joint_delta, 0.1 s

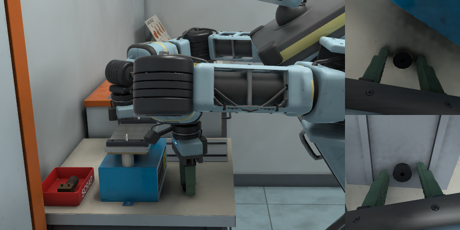R joints 122 36 -97 90 -90 83 -143, 566 -194 821, 1 -1 -100, -29 96 -1, 46. L joints 131 26 -109 126 89 -72 115, 372 79 816, 0 0 -100, 30 -96 0, 47. Torso joints 341. Base. Camera 291 1144 1290, 10 -96 -27, -100 -9 -4

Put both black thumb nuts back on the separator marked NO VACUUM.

R500500491500500490500501 L493500498497493502500500 T502 B500500500
